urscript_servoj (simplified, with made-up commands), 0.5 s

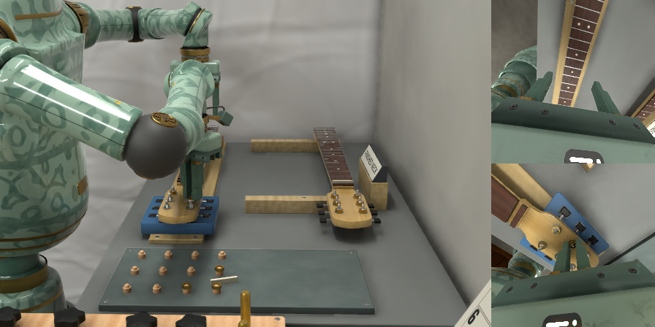R joints 73 15 -82 110 -154 124 172, 364 -7 55, 0 0 -100, 84 -54 0, 12. L joints 80 76 -71 134 128 -116 6, 343 313 141, 0 0 -100, 100 0 0, 75. Torso joints 339. Base. Camera 502 -1183 469, -3 96 -29, 100 3 -1
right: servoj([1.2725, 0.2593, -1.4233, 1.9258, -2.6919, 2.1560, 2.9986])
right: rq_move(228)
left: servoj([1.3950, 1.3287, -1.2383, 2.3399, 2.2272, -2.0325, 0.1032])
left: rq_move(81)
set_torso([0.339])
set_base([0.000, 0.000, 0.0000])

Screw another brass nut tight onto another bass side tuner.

right: servoj([1.2747, 0.2587, -1.4273, 1.9280, -2.6969, 2.1528, 2.9952])
right: rq_move(193)
set_base([0.000, 0.000, -0.0001])
